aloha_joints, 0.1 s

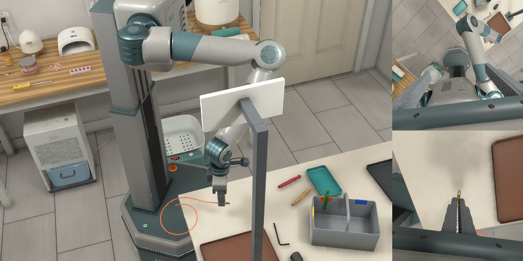R joints 86 -16 136 122 123 54 -131, 387 -388 71, 0 -1 -100, 22 -97 1, 5. L joints 162 -1 -109 63 -17 110 -116, 357 -67 884, 0 0 -100, 0 -100 0, 128. Torso joints 839. Camera 703 -1360 1350, -28 69 -67, 95 31 -7
[2.833, -0.010, -1.906, 1.098, -0.305, 1.914, -2.026, 1.00, 1.495, -0.288, 2.367, 2.126, 2.155, 0.946, -2.288, 0.04, 0.839]

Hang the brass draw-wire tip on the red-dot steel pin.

[2.833, -0.010, -1.907, 1.097, -0.305, 1.914, -2.026, 1.00, 1.517, -0.293, 2.358, 2.145, 2.132, 0.952, -2.282, 0.00, 0.839]
